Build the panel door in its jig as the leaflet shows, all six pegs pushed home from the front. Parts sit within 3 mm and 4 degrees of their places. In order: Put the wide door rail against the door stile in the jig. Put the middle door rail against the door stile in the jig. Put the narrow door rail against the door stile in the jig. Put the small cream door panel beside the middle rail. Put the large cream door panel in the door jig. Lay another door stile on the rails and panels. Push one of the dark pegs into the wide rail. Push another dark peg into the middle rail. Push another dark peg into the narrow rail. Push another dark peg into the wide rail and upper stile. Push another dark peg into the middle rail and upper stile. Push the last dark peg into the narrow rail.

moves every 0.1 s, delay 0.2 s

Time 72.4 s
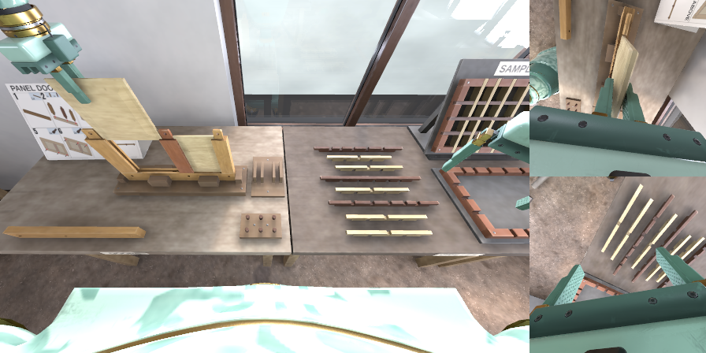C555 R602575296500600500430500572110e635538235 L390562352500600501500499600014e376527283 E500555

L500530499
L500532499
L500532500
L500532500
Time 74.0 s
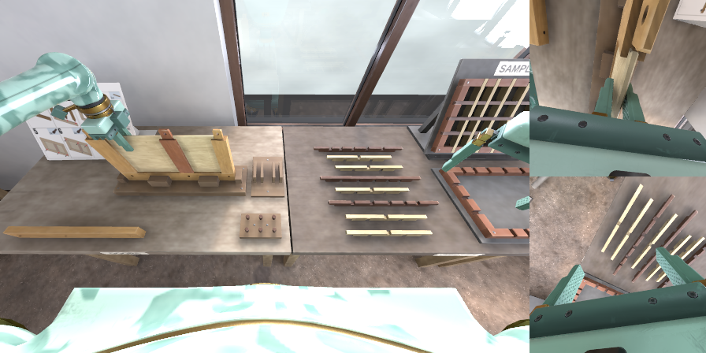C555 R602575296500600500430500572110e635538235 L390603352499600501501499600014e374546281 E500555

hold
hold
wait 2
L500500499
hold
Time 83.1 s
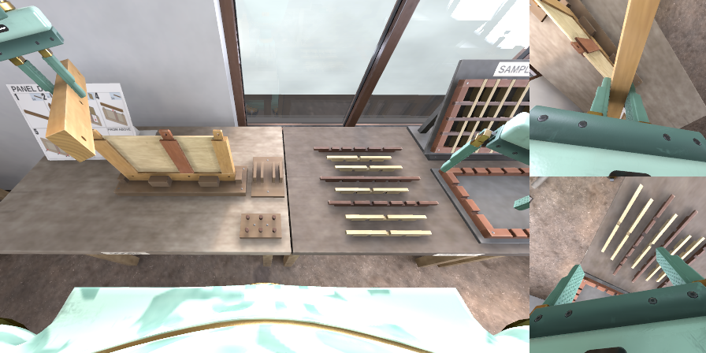C555 R602576296500600500430500572110e635539235 L399554339511599495425505434022e372521277 E500555

L516508511499483503500
L515510510499483503500
L514512510500483503500
L513513509500483503500
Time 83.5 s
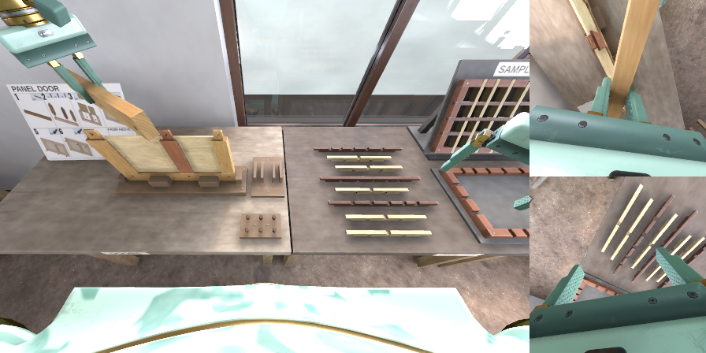C555 R602576296500600500430500572110e635539235 L406558344508600496446500416022e376520282 E500555

L512514508500482502500
L511516508501483502500
L510519507501483503500
L508520506501483503500
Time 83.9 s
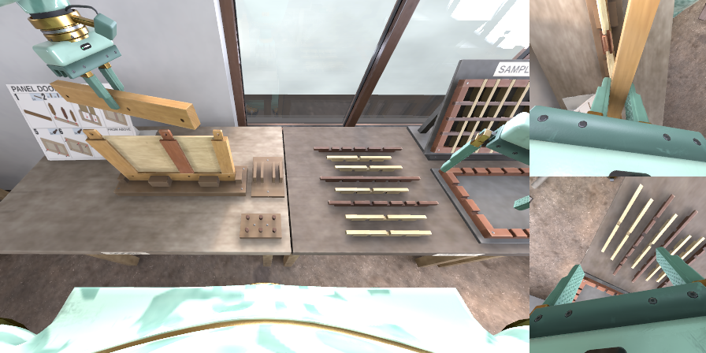C555 R602576296500600500430500572110e635539236 L412566349504600498474499403022e379521286 E500555

L507519505501484503500
L505515503501488502500
L503510502501492502500
L501505500501496501500
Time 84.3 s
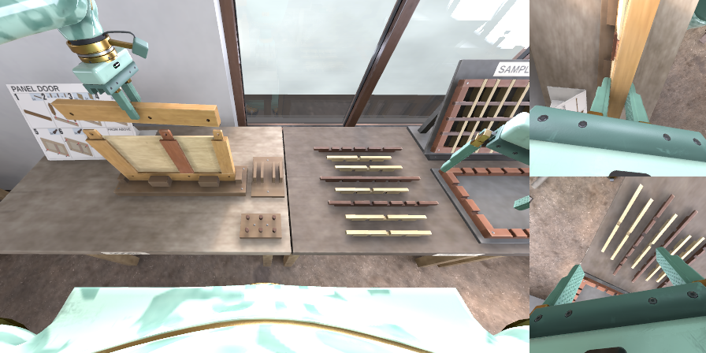C555 R602576296500600500430500572110e635539235 L415573351500600499495499400022e381523288 E500555

hold
L500498499
hold
hold
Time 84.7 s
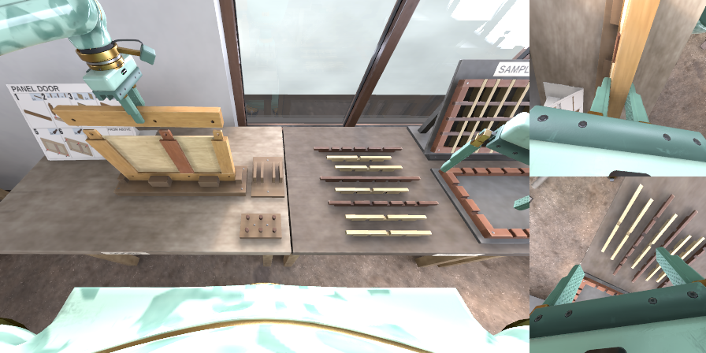C555 R602576296500600500430500572110e635539235 L415575351499600500498500400022e381523288 E500555

hold
hold
L500498499
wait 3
L500506500500499500500
L500513500501498500500
L500513500
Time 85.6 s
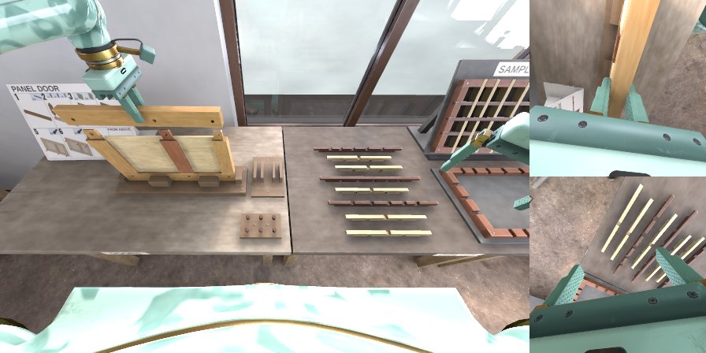C555 R602576296500600500430500572110e635539236 L415577352499600500499500400022e381524288 E500555

L500509500
L500507499
L500505499
L500502500
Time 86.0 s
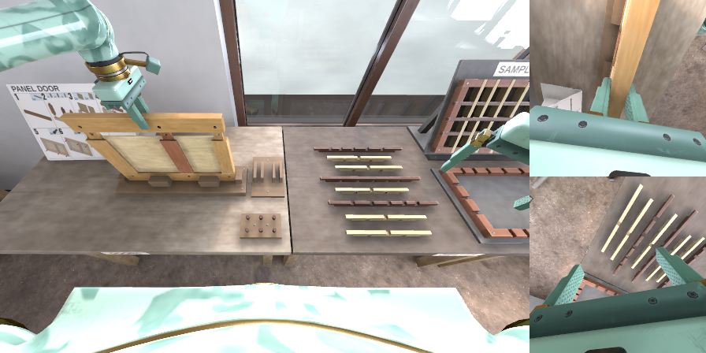C555 R602576296500600500430500572110e635539235 L415581352499600501500501400022e380526288 E500555

hold
hold
hold
L500503499
L500507499
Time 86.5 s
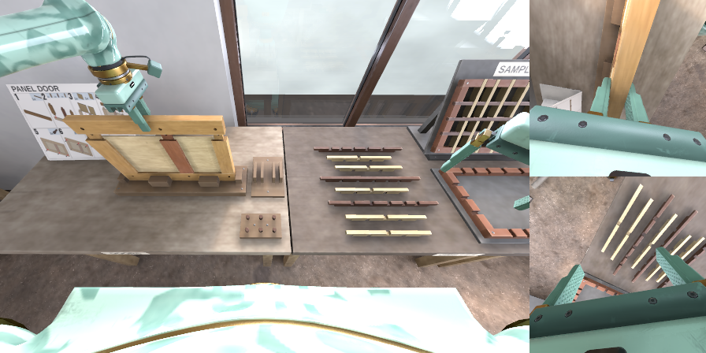C555 R602576296500600500430500572110e635539235 L415582352499600501500501400022e380527288 E500555

L500509499
L500509500
L500508500
L501507499
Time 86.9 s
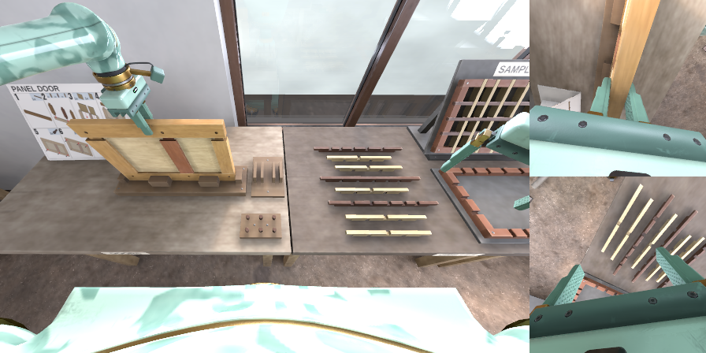C555 R602576296500600500430500572110e635539235 L415586352499600501500501400022e380529289 E500555

L501504499
hold
hold
L500501499500500500524
hold
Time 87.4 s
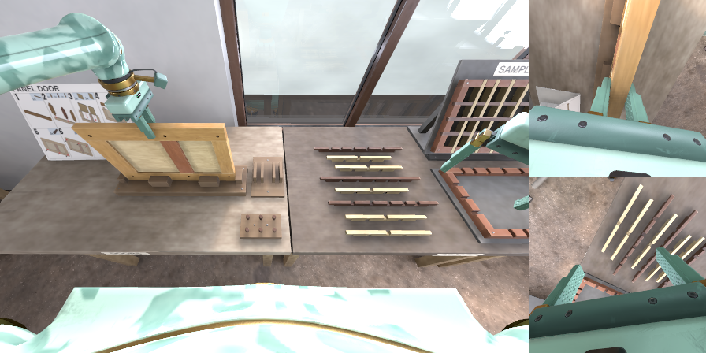C555 R602576296500600500430500572110e635539236 L415589352499600501500501400022e380530289 E500555

hold
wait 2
L500499500
hold
hold
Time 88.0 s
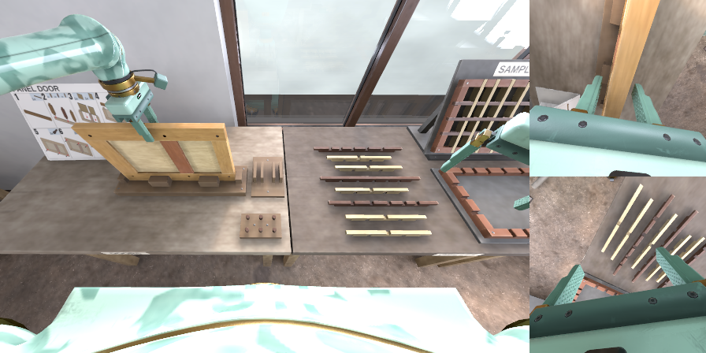C555 R602576296500600500430500572110e635539236 L415589352499600501500501400046e380530289 E500555

hold
R498494491500500501500 L500487500
R496490483501501503491 L499474499500501500503
R495493486502502509500 L495467493500504500500
R494499493502504515487 L489467486500508500512
R494502498502506517500 L481478476500513500500
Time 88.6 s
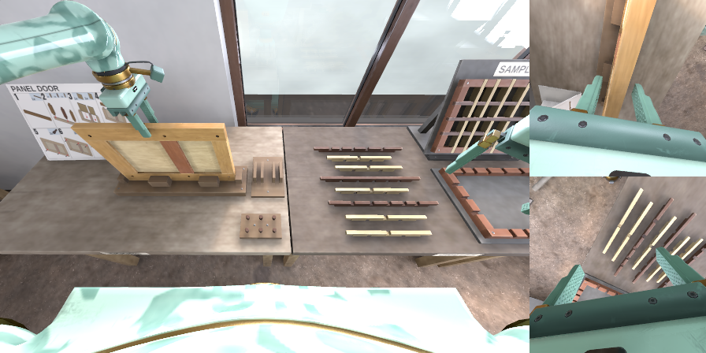C555 R601574292496600501431496572101e635543231 L415581351499600501498501400049e380526287 E500555

R494503499502507517496 L473491467500516500513
R494502499501507516500 L469502462499515500500
R495502500500508516496 L468508460499514500512
R496503501500509516500 L469512461499513500500
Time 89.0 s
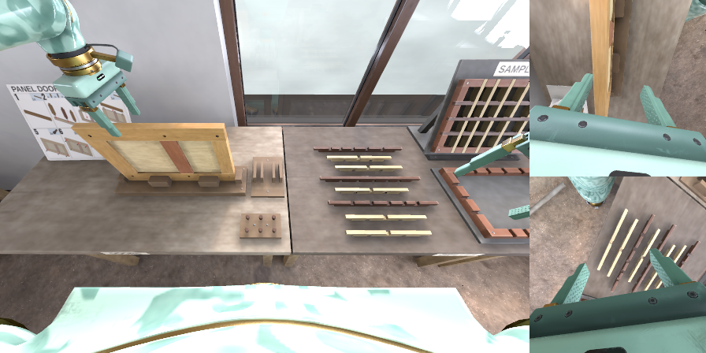C555 R598575291471596506441478578093e633550224 L405574340500600502478502402074e369526274 E500555

R496503500499509515497 L470514461499512500512
R496503501499509515500 L469516461499512500500
R496503501499510515497 L469517462500512500510
R496503501498510515500 L470518462500513500500
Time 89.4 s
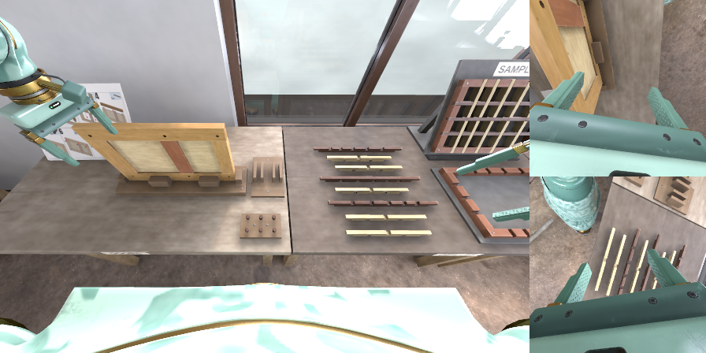C555 R596576292450586510459466585086e631557220 L392579323500600501460501409098e360533255 E500555

R496502501497510515500 L471518463499513501500
R497502502496511515500 L473517465499514501500
R497503502496510514495 L476514469499515500500e501512463
R497503502496510514500e494512491 L482510477499512500500e500511473
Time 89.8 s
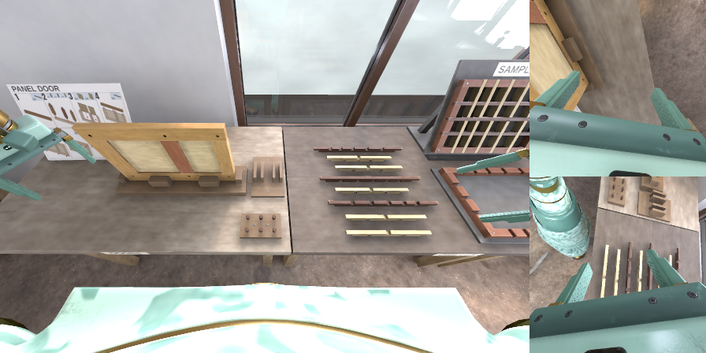C555 R594577292434573517482462591083e628565216 L379587306500600501442501418108e358538235 E500555

R497503503496511514500 L489506486500508500500
R498503503495511513500 L495502494500504500500
R499504503495511513495
R498504503495511513500 L500500500
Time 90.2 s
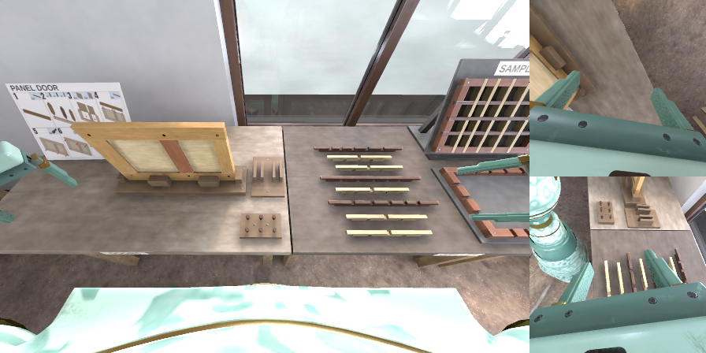C555 R593578293422557525508468595078e625570213 L372591297501600501429501429108e358541226 E500555

R498503503495511513500e491511490
R499503503494511513500
R499504503493511513495
R499504503494511513500e490509490
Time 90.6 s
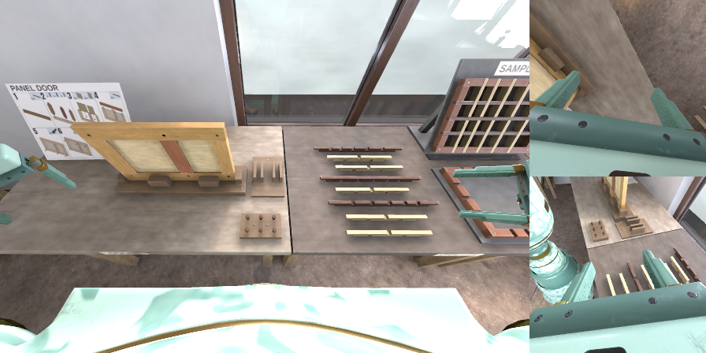C555 R592579295417545534527478594073e621575209 L372591297501600501429501429108e358541226 E500555

R499504503494511513500e493501486
R499504503493511513500e496496486
R499504504493511512496e495499487
R499504504493511512500e494499488
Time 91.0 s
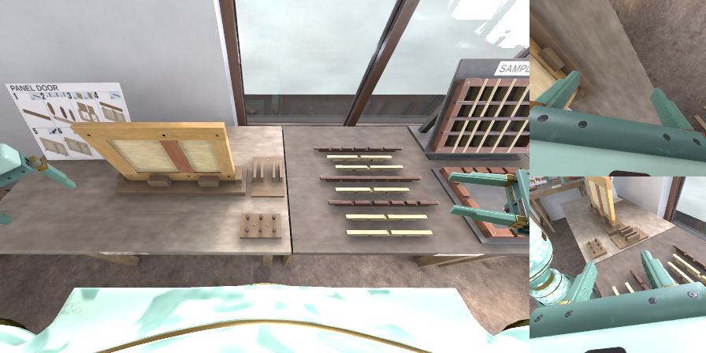C555 R591581296416532544545495589068e617577204 L372591297501600501429501429108e358541226 E500555

R500505504493511512500e496495487
R500505504493511512500e498491486
R500505504492511512495e500489488
R500505504492511512500e500488488
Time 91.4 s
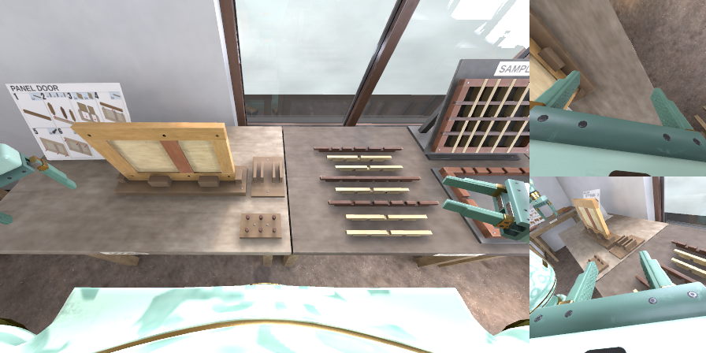C555 R591584298420522555559515580064e616575198 L372591297501600501429501429108e358541226 E500555

R500506504492512512500e499489488
R501506504492511512500e498493490
R501505504492511511496e499492492
R501506504492511511500e497494491
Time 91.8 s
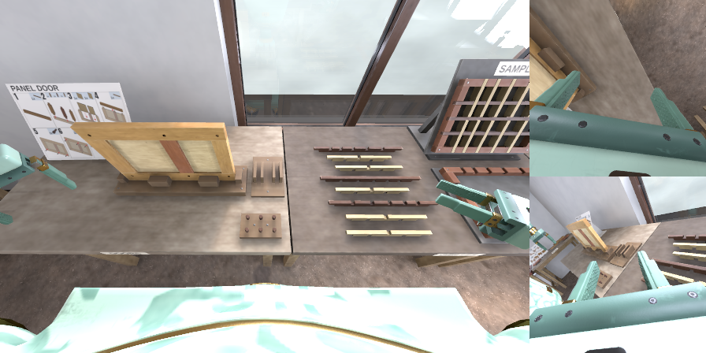C555 R591586300427515567567536565059e616570194 L372591297500600501429501429108e358541226 E500555

R501507504492511511500e497496493
R501506504492512511500e496497492
R501507503491512511496e495498492
R501507503491511511500
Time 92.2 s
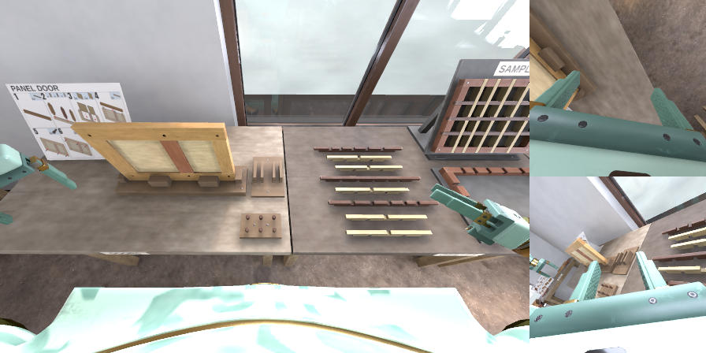C555 R592589302437512577569555548055e614568190 L372591297500600501429501429108e358541226 E500555

R501507503492511510500
R500503502495507506500
hold
R500500500
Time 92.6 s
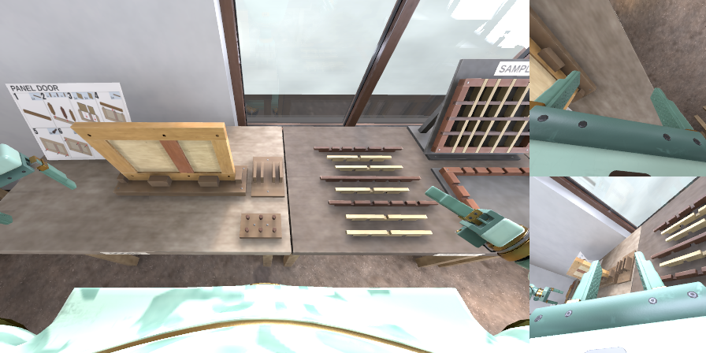C555 R592592304449513585565570529051e613567188 L372591297500600501429501429108e358541226 E500555

hold
R500500500500501501497
R501503502497505505500
R501506503493509509500
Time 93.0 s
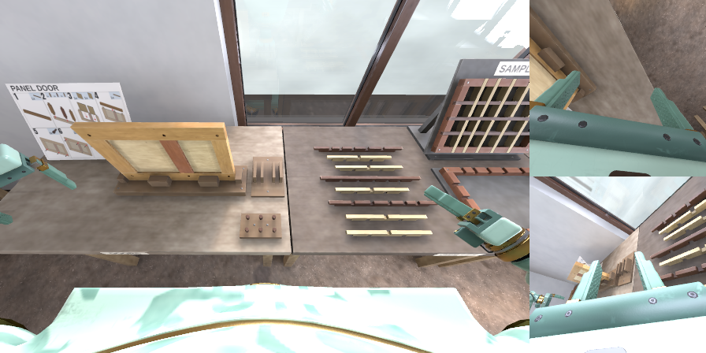C555 R592592304450513585565571527048e613568187 L372591297500600501429501429108e358541226 E500555

R501508503491511510500
R501508504491512510496
R502508504491512510500
R502508504491512510500
